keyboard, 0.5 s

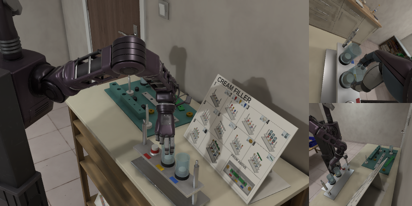R 42 703 872, -1 100 0, -3 0 -100, 40, tips 11 12 104, 20 64 105, 5 65 105, -9 36 47, -18 35 43. Base. Camera 862, 0 52 85, 100 1 0

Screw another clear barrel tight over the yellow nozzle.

> r1 w1 e11 x15 thumb 2 0 1
